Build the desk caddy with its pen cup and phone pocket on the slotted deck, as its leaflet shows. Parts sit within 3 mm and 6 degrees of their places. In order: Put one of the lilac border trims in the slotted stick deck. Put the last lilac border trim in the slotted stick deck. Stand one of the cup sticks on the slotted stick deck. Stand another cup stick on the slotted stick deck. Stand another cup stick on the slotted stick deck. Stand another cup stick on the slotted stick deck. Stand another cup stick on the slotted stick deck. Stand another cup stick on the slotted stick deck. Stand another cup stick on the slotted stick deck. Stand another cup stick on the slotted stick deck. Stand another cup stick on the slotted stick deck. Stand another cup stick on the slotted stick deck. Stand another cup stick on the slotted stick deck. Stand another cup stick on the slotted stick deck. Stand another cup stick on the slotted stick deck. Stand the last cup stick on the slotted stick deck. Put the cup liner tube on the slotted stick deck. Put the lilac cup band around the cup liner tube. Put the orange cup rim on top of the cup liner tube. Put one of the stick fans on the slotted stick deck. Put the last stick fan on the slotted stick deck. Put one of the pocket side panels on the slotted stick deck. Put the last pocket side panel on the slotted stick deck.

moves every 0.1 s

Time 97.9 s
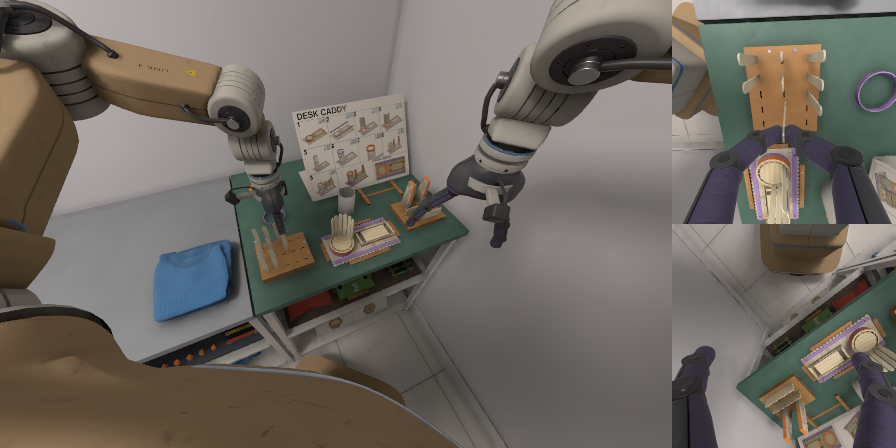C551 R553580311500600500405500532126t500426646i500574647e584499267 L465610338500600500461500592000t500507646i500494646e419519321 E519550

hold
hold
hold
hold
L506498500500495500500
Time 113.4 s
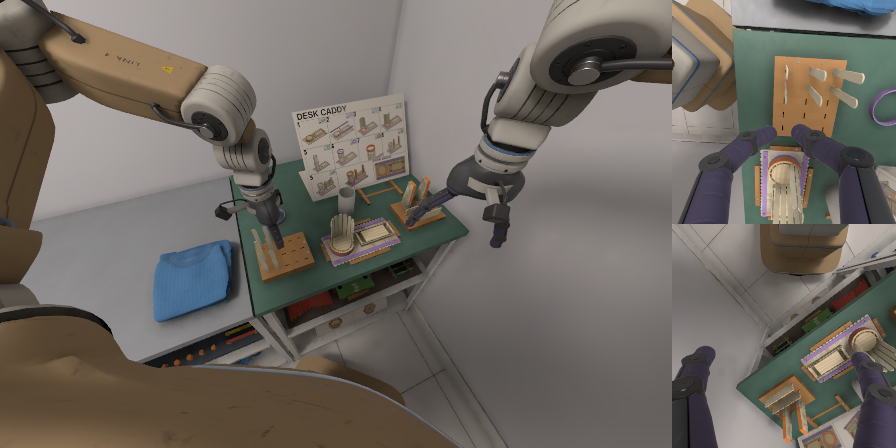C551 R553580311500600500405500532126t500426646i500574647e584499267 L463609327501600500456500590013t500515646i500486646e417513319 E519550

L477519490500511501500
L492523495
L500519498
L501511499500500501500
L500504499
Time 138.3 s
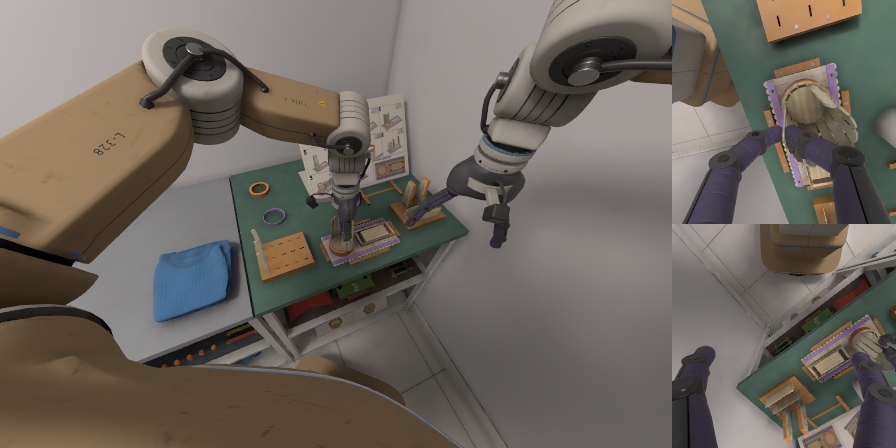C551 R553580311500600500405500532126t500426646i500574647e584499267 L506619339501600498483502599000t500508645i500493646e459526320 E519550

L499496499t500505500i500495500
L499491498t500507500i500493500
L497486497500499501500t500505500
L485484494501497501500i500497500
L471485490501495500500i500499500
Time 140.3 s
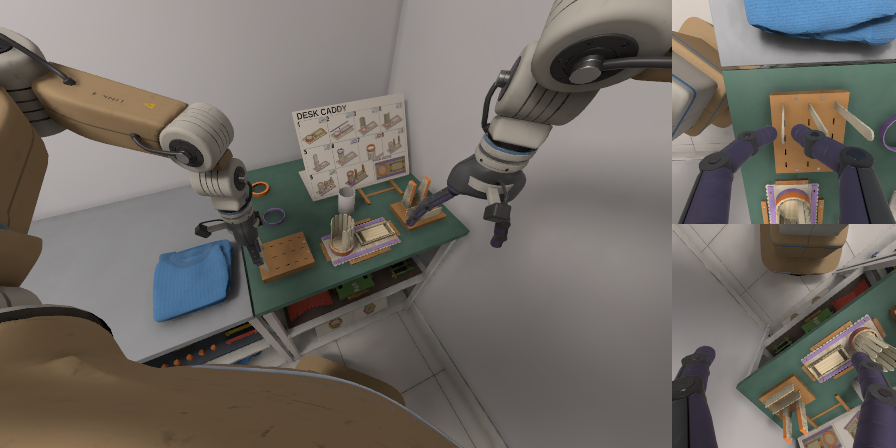C551 R553580311500600500405500532126t500426646i500574647e584499267 L452618323500600500462500592013t500515646i500486646e406523318 E519550

hold
hold
L502499499
hold
L502498499
hold
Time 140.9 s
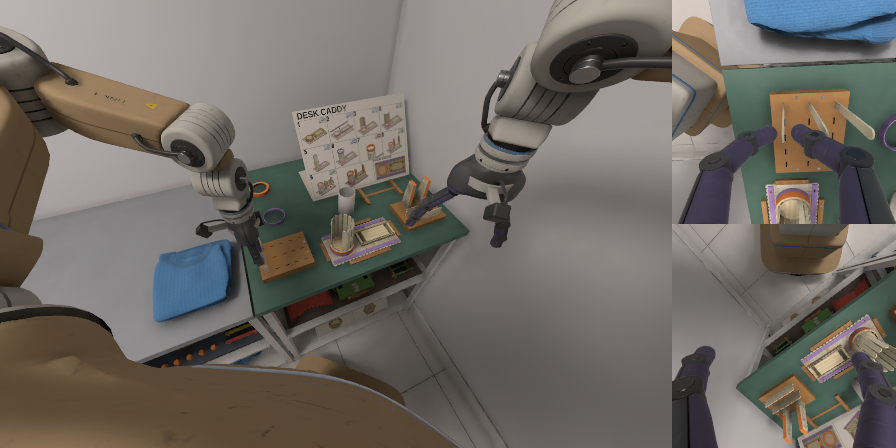C551 R553580311500600500405500532126t500426646i500574647e584499267 L453618323500600500462500592013t500515646i500486646e406523318 E519550

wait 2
Lt500494500i500504500
hold
Lt500494500i500505500
Lt500494500i500505500
Li500505500
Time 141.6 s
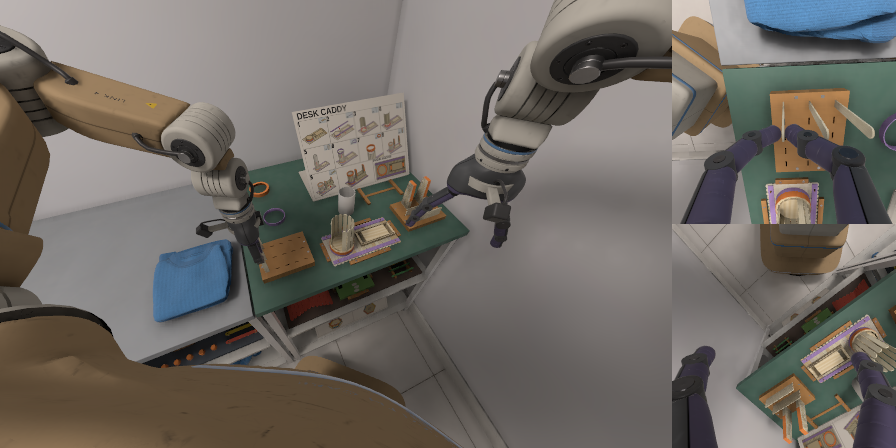C551 R553580311500600500405500532126t500426646i500574647e584499267 L453618323500600500462500592001t500508646i500490647e406522318 E519550

Li500505500
L500496498t500497498i500505498
L500490498t500493496i500510495
L502484499t500489494i500516492
L504480500i500515492
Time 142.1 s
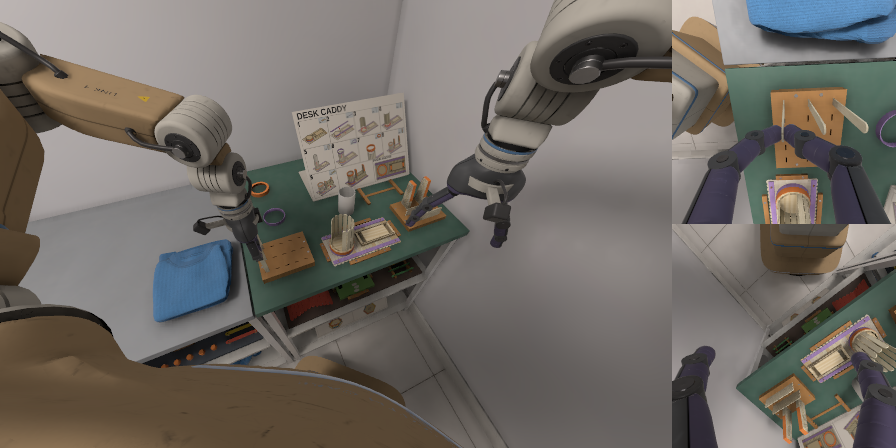C551 R553580311500600500405500532126t500426646i500574647e584499267 L453614323500600500462500592000t500506646i500492646e406521317 E519550

L507483501t500489495i500516493
L509491501i500516492
L507496501
L504498500
hold
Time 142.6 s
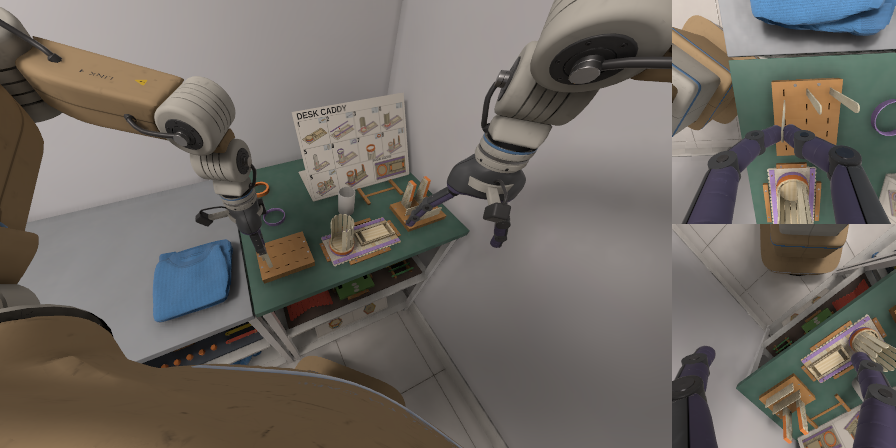C551 R553580311500600500405500532126t500426646i500574647e584499267 L456610324500600500462500592000t500506646i500492646e408518318 E519550

hold
hold
L506499501500502500500
L513499503500506500500
L524498506500511500500
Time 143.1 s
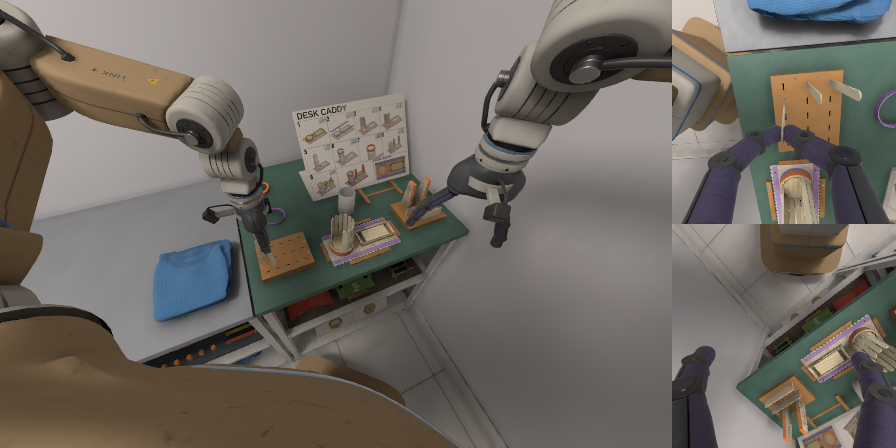C551 R553580311500600500405500532126t500426646i500574647e584499267 L460610325500600500468500595000t500506646i500492646e411518319 E519550

L535498510500515500500
L541499513500517500500
L545499514500519499500
L546498514500520499500e547499504
L546498514500520500500e549497500
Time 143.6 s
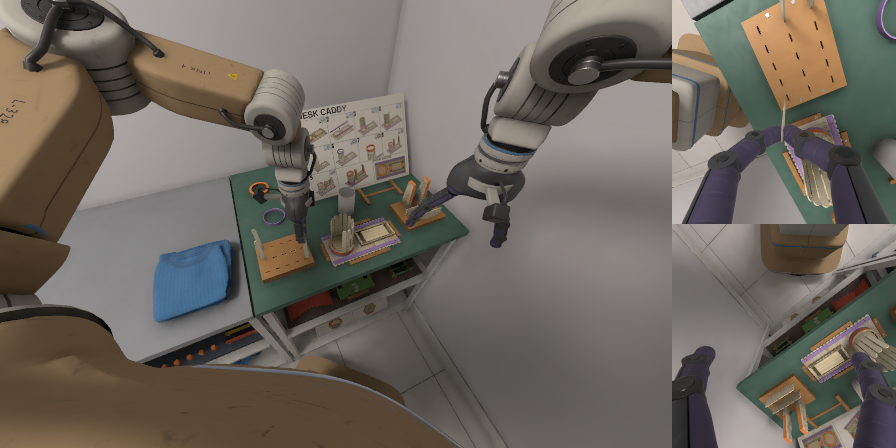C551 R553580311500600500405500532126t500426646i500574647e584499267 L483610333500600498501502600000t500506646i500492646e432518322 E519550

L546498514500521500500
L544499513500519499500
L539500511501515499500
L528502508501509499500
L516503505
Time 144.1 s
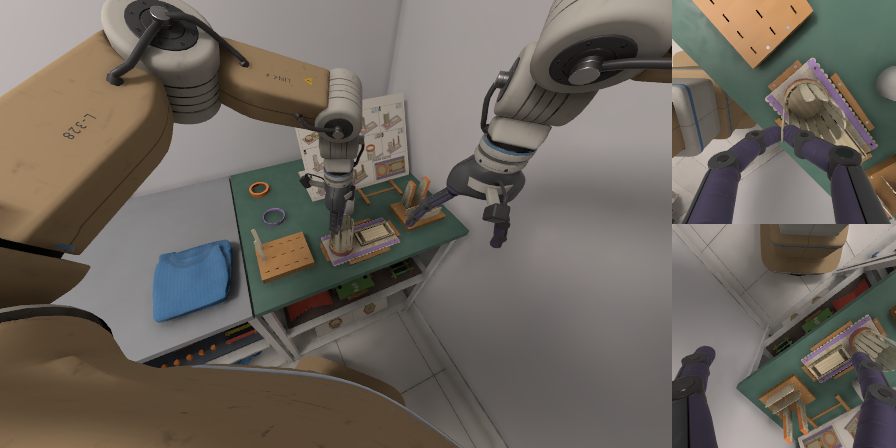C551 R553580311500600500405500532126t500426646i500574647e583499267 L502611339500600497528503596000t500506646i500492646e455519319 E519550

L505503501501501500500
hold
L499500499
hold
hold
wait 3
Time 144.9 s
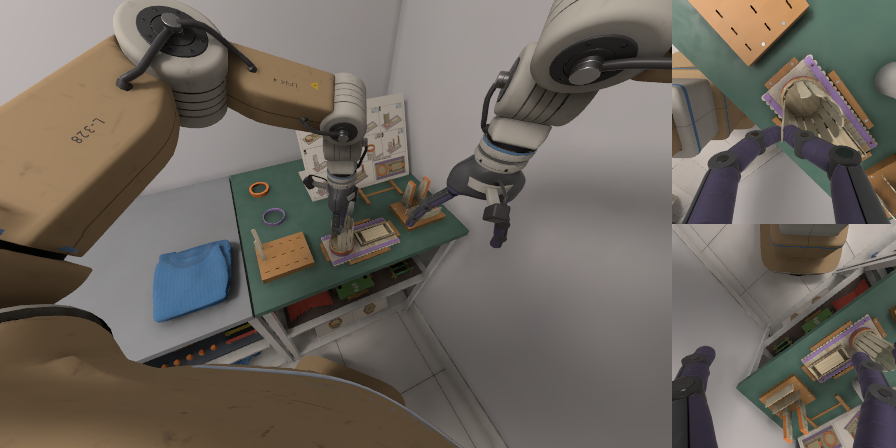C551 R553580311500600500405500532126t500426646i500574647e584499267 L503612340499600498528502596000t500506646i500492646e457520319 E519550

L498499498
hold
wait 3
L500500499
L500501499
L499503498
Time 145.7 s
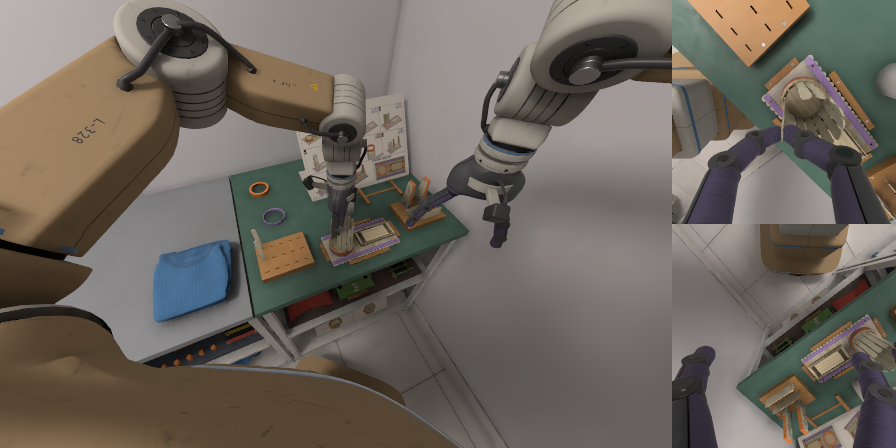C551 R553580311500600500405500532126t500426646i500574647e584499267 L502613340499600498528502596000t500506646i500492646e457520319 E519550

L499506498
L500508499
L500509499
L499509498
L499506498
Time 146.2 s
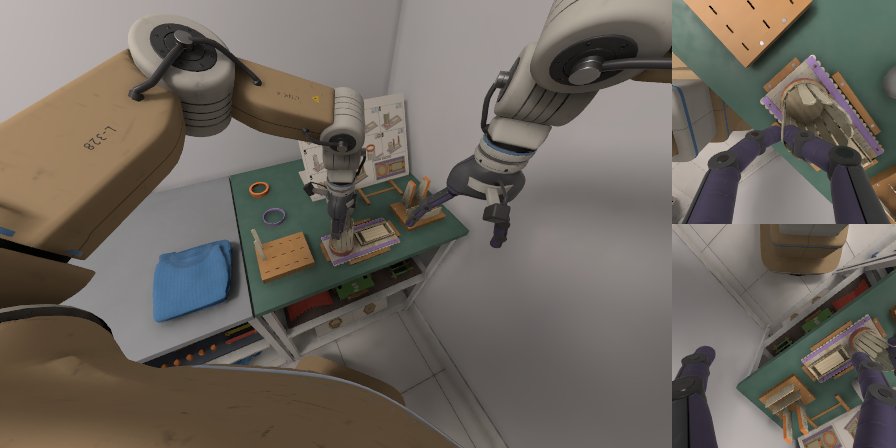C551 R553580311500600500405500532126t500426646i500574647e584499267 L502618340499600498528502596000t500506646i500492646e458523320 E519550

hold
hold
L500499499t500492496i500512494
L500498499t500497499i500504498
Lt500501500i500499500
L499496498t500503500i500497500
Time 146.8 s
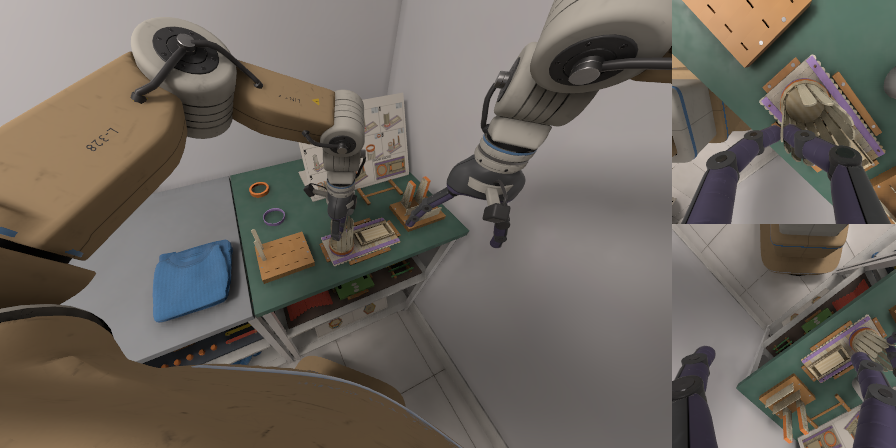C551 R553580311500600500405500532126t500426646i500574647e584499267 L502618340499600498528502596000t500507646i500491647e458524320 E519550

L499491498500498500500t500505500i500496500
L497485498500495500500t500509500i500493500
L486480497500490500500t500507500i500496500
L472480495501485500500t500504500
L459487493501484500500
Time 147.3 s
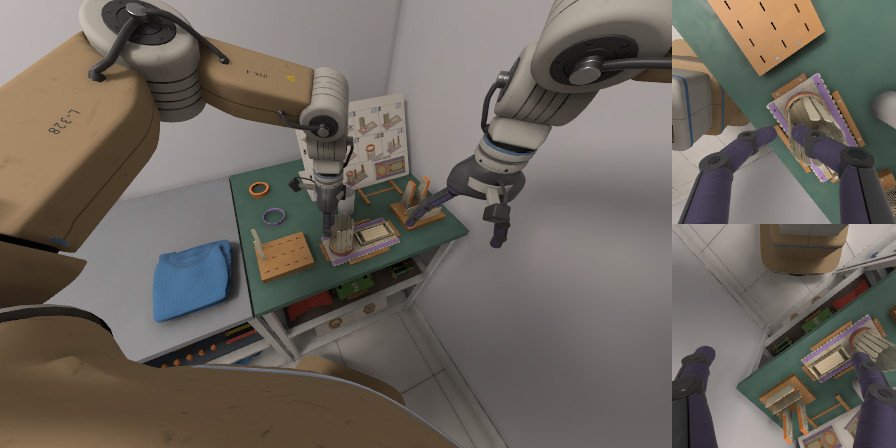C551 R553580311500600500405500532126t500426646i500574647e584499267 L494610338500600500511500599013t500515646i500485646e449519321 E519550

L451495492500484500500
L449498491499484500500e451496502
L449499491499484500500
L449499491500484501500
L449499491500484501500
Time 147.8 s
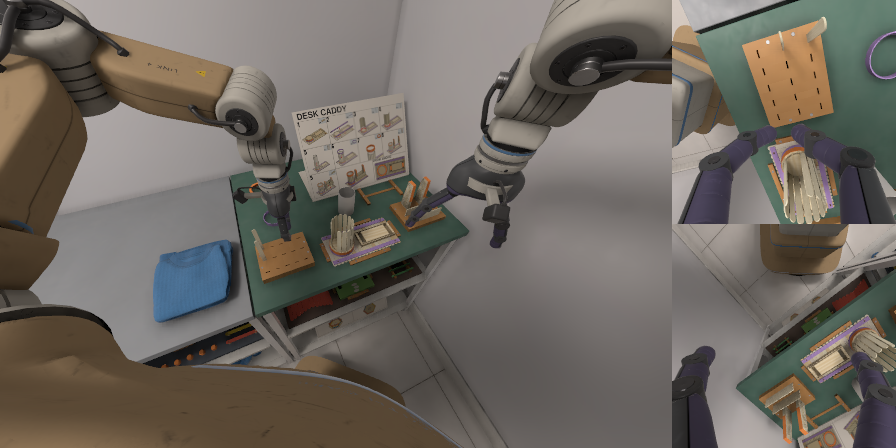C551 R553580311500600500405500532126t500426646i500574647e584499267 L467610335500600500481500598013t500515646i500485646e422518322 E519550

L449499491500484501500
L452502491500484500500
L466511494500489501500
L482519496500494501500
L494517498
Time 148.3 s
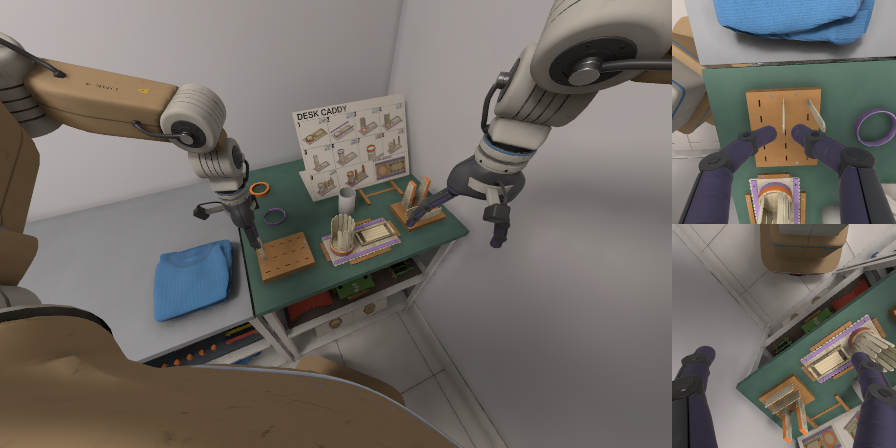C551 R553580311500600500405500532126t500426646i500574647e584499267 L449616332500600500461500592013t500515646i500485646e404522317 E519550

L498511498
L500504498
hold
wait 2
L501499499
hold
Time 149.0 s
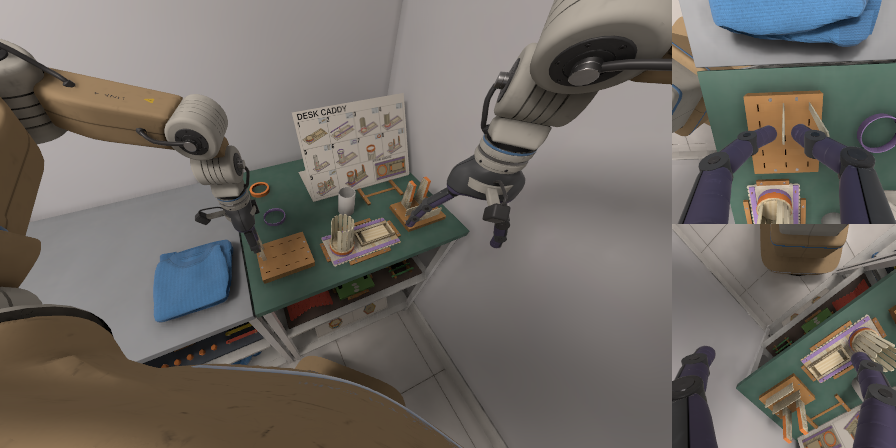C551 R553580311500600500405500532126t500426646i500574647e584499267 L449618332500600500462500592013t500515646i500485646e403524317 E519550

Lt500495500i500505500
hold
Lt500495500
Lt500495500i500505500
Lt500495500i500505500
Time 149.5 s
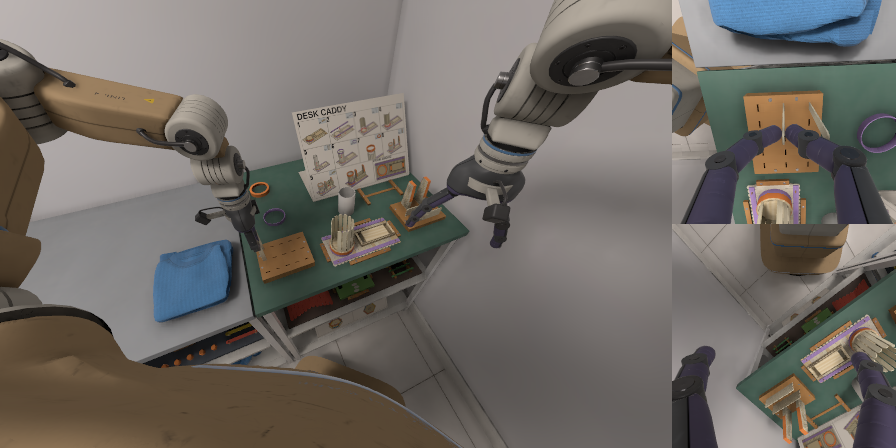C551 R553580311500600500405500532126t500426646i500574647e584499267 L449618332500600500462500592001t500509646i500491647e403525317 E519550

Lt500495500i500505500
L501495499t500498499i500503499
L501490499t500495497i500509495
L502484499t500491495i500515492
L504480500t500490495i500516492e505488499
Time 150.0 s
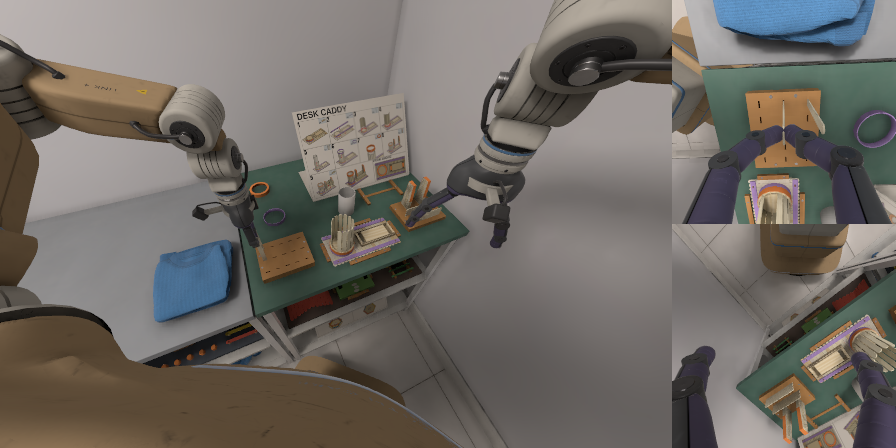C551 R553580311500600500405500532126t500426646i500574647e584499267 L449614332500600501462500592000t500507646i500493646e403523316 E519550

L507482501t500489495e507487500
L509490502
L508496501
hold
hold
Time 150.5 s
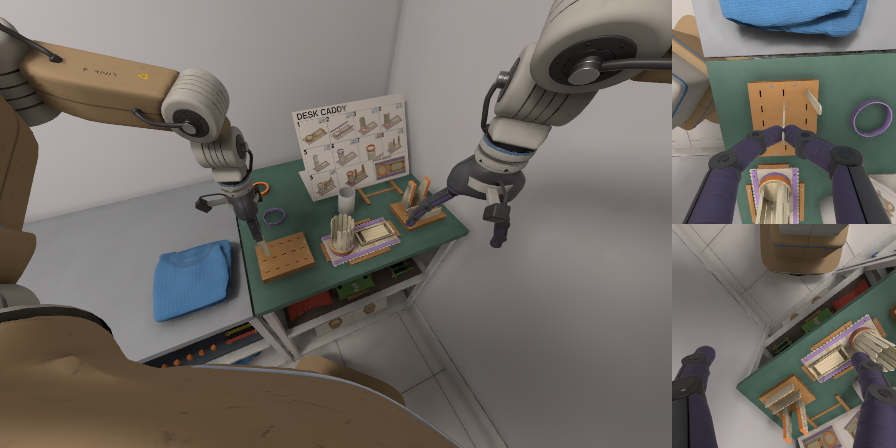C551 R553580311500600500405500532126t500426646i500574647e584499267 L452610333500600500462500592000t500506646i500493646e406519317 E519550

hold
L508498500500506500500
L518498502500513500500
L532499505500523500500
L544499507500531500500
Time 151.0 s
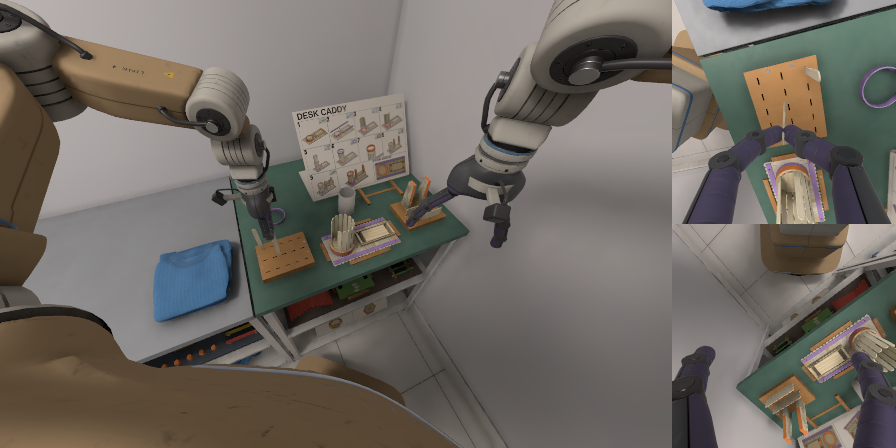C551 R553580311500600500405500532126t500426646i500574647e584499267 L462611335500600500486500599000t500506646i500493646e413518319 E519550

L552498508500537500500
L555498508500539500500
L554499507500539500500
L553499507500538500500e558497497
L548500507500532499500
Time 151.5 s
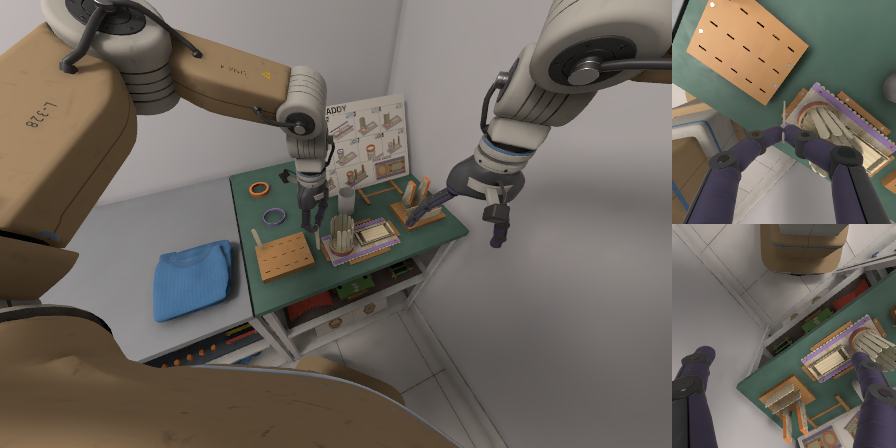C551 R553580311500600500405500532126t500426646i500574647e584499267 L490611340499600498553502584000t500506646i500493646e442517322 E519550

L541500506501524499500
L524503503501513499500
L509503501
L501502500
hold
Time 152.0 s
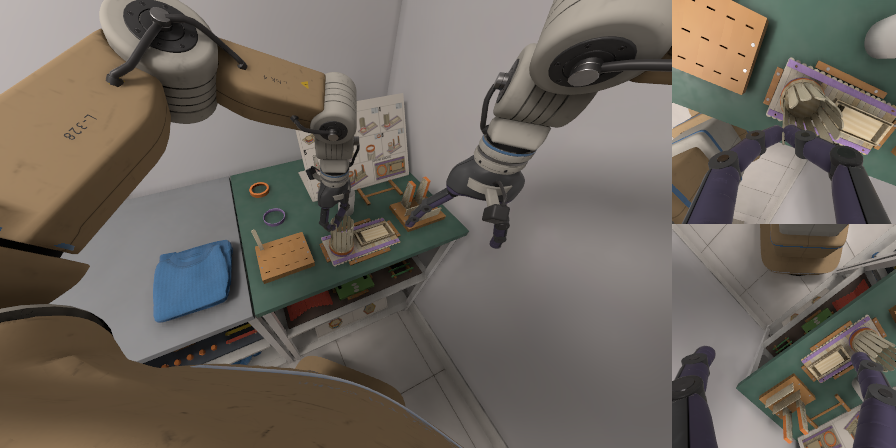C551 R553580311500600500405500532126t500426646i500574647e584499267 L499613342499600499567501574000t500506646i500493646e455519320 E519550

hold
hold
L500499498
L499500498
L499502498
L499503498
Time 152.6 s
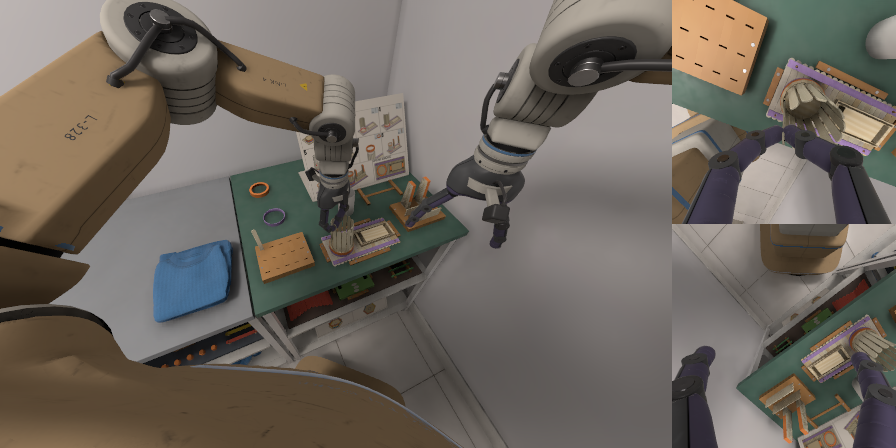C551 R553580311500600500405500532126t500426646i500574647e584499267 L499614342500600499567501575000t500506646i500493646e454519320 E519550

L499505499
L499508499
L500510499
L500509498
L500506498
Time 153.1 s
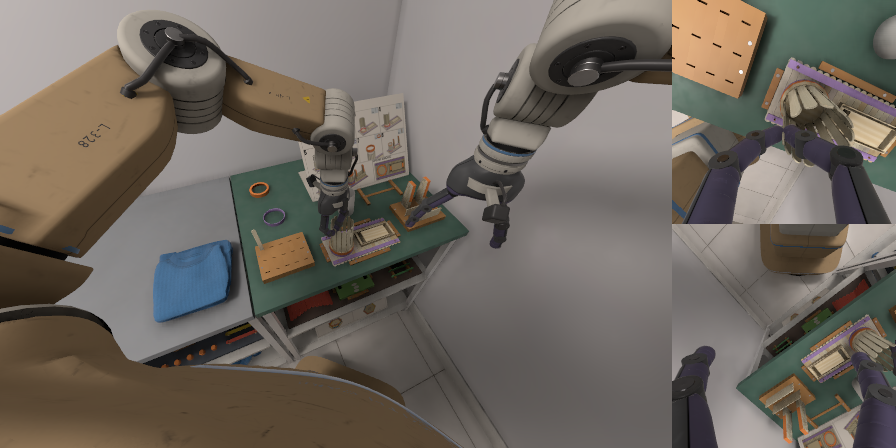C551 R553580311500600500405500532126t500426646i500574647e584499267 L499619341500600499567501575000t500506646i500493646e455522321 E519550

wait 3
L499498499t500495498i500508497
Lt500499500i500501500
L500497499t500502500i500498500
L500496499t500504500i500496500
L500491498500497500500t500507499i500494499
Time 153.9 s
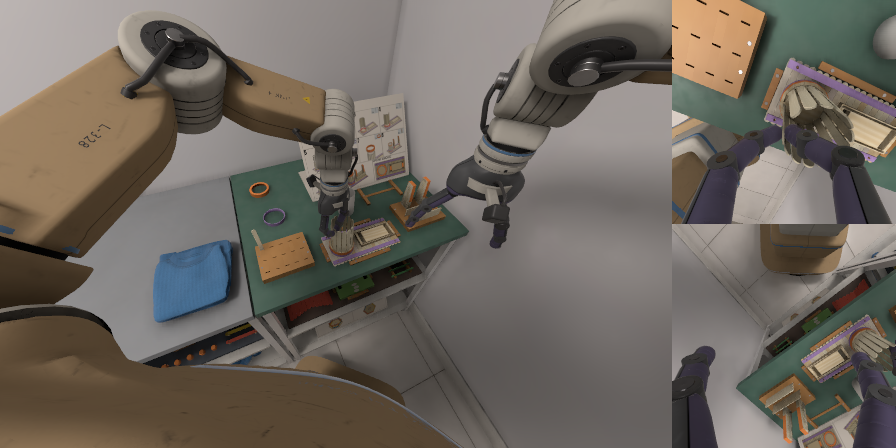C551 R553580311500600500405500532126t500426646i500574647e584499267 L499618342500600499566501575001t500509646i500491647e455523321 E519550

L498485498500493500500t500507500i500493500
L493475498500486500500i500496500
L485470498500478500500t500502500
L470478498500475500500
L456490499500475500500
